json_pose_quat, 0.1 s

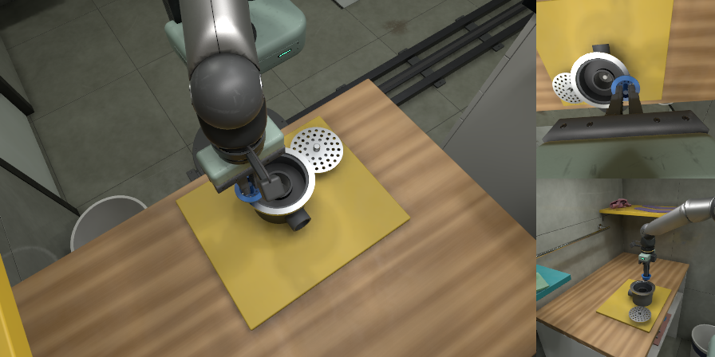R 490 -196 154, 1 0 -100, 0 -100 0, 9. Camera 725 -283 675, -39 20 -90, 56 83 -6
{"arm": {"position": [0.490, -0.196, 0.154], "rotation": [0.002, 1.000, -0.002, 0.003], "gripper": 0.009}}

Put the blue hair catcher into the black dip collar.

{"arm": {"position": [0.489, -0.154, 0.153], "rotation": [0.001, 1.000, -0.001, 0.002], "gripper": 0.000}}
